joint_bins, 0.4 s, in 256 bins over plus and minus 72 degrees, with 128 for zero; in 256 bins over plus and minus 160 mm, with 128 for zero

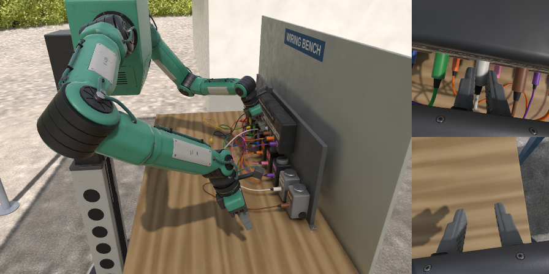R joints 18 81 -61 117 34 -41 58, 432 -454 173, 42 0 -91, 0 -100 0, 36. L joints 33 21 -52 98 20 -88 52, 607 96 208, 41 1 -91, 1 -100 -1, 14. Torso joints 904. Base. Camera 280 -1105 755, 6 90 -44, 100 -7 -2

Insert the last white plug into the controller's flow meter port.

128 128 128 128 128 128 129 84 128 128 128 129 127 128 128 84 128 128 128 128
